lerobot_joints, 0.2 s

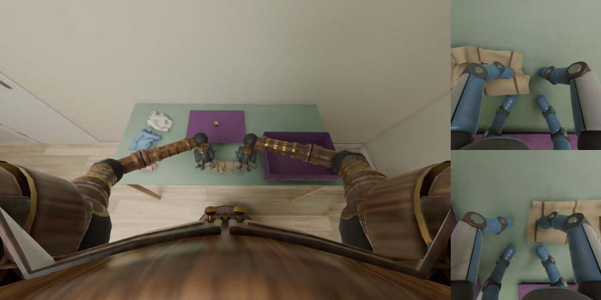R joints 51 52 -119 100 45 -75 21, 510 -135 825, 0 0 -100, 71 70 0, 67, tips 0 -43 179, 43 0 179, 0 43 179, -43 0 178. L joints 53 46 -115 100 42 -79 16, 515 132 825, -1 0 -100, -71 71 1, 67, tips 0 43 178, 44 0 179, 0 -43 179, -43 0 178. Torso joints 561. Base. Head 0 62. Camera 101 0 1786, 47 0 -89, 0 -100 0
{"right_j1.pos": 50.7, "right_j2.pos": 51.6, "right_j3.pos": -118.9, "right_j4.pos": 100.5, "right_j5.pos": 45.1, "right_j6.pos": -75.1, "right_j7.pos": 21.5, "right_grip.pos": 34, "right_thumb_x.pos": 0.0, "right_thumb_y.pos": -43.2, "right_thumb_z.pos": 178.5, "right_index_x.pos": 43.1, "right_index_y.pos": -0.1, "right_index_z.pos": 178.6, "right_middle_x.pos": -0.4, "right_middle_y.pos": 42.9, "right_middle_z.pos": 178.6, "right_ring_x.pos": -43.3, "right_ring_y.pos": -0.2, "right_ring_z.pos": 178.4, "left_j1.pos": 53.2, "left_j2.pos": 46.5, "left_j3.pos": -115.0, "left_j4.pos": 99.5, "left_j5.pos": 42.1, "left_j6.pos": -79.3, "left_j7.pos": 16.2, "left_grip.pos": 34, "left_thumb_x.pos": 0.0, "left_thumb_y.pos": 43.1, "left_thumb_z.pos": 178.4, "left_index_x.pos": 43.6, "left_index_y.pos": 0.1, "left_index_z.pos": 178.6, "left_middle_x.pos": 0.0, "left_middle_y.pos": -43.4, "left_middle_z.pos": 178.5, "left_ring_x.pos": -43.4, "left_ring_y.pos": -0.3, "left_ring_z.pos": 178.3, "t1.pos": 560.6, "forward.pos": 0.0, "left.pos": 0.0, "turn_left.pos": 0.0, "pan.pos": 0.0, "tilt.pos": 62.1}

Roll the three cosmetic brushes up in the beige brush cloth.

{"right_j1.pos": 50.7, "right_j2.pos": 51.4, "right_j3.pos": -119.0, "right_j4.pos": 100.0, "right_j5.pos": 44.9, "right_j6.pos": -74.8, "right_j7.pos": 21.4, "right_grip.pos": 34, "right_thumb_x.pos": 0.0, "right_thumb_y.pos": -43.5, "right_thumb_z.pos": 178.6, "right_index_x.pos": 43.3, "right_index_y.pos": -0.4, "right_index_z.pos": 178.5, "right_middle_x.pos": -0.4, "right_middle_y.pos": 43.4, "right_middle_z.pos": 178.7, "right_ring_x.pos": -43.7, "right_ring_y.pos": -0.3, "right_ring_z.pos": 178.6, "left_j1.pos": 53.2, "left_j2.pos": 46.3, "left_j3.pos": -115.2, "left_j4.pos": 99.1, "left_j5.pos": 41.9, "left_j6.pos": -78.9, "left_j7.pos": 16.1, "left_grip.pos": 35, "left_thumb_x.pos": 0.0, "left_thumb_y.pos": 43.4, "left_thumb_z.pos": 178.5, "left_index_x.pos": 43.6, "left_index_y.pos": 0.1, "left_index_z.pos": 178.4, "left_middle_x.pos": 0.0, "left_middle_y.pos": -44.2, "left_middle_z.pos": 178.3, "left_ring_x.pos": -43.9, "left_ring_y.pos": -0.3, "left_ring_z.pos": 178.4, "t1.pos": 560.6, "forward.pos": 0.0, "left.pos": 0.2, "turn_left.pos": 0.0, "pan.pos": 0.1, "tilt.pos": 62.1}
